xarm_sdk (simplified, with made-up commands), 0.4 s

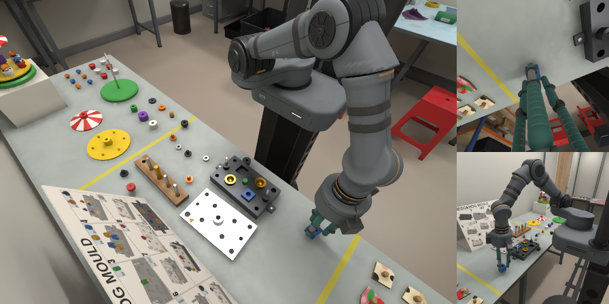R 344 331 45, 0 1 -100, 27 -96 -1, 38. Base. Camera 694 293 657, -48 -41 -78, -67 74 3
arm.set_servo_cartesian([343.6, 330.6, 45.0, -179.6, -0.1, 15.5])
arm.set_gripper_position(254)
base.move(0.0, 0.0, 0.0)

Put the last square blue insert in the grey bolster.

arm.set_servo_cartesian([339.7, 280.0, 115.0, -180.0, 0.0, 18.6])
arm.set_gripper_position(193)
